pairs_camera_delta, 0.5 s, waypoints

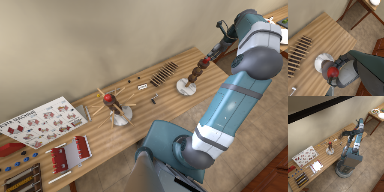R 436 -257 674, -55 57 62, 73 -5 69, 33, tips 15 22 125, 24 69 125, 6 71 125. Base. Camera 1737, 0 -43 -90

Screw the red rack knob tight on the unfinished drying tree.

position x=+0 y=+4 z=+0 rotation rx=+0.2 ry=+24.9 rz=+52.7 grip=-15 thumb thumb_x=+2 thumb_y=+10 thumb_z=-2 index index_x=-1 index_y=-3 index_z=-1 middle middle_x=+0 middle_y=-3 middle_z=-1 | base forward=+0 left=+0 turn_left=+0.0
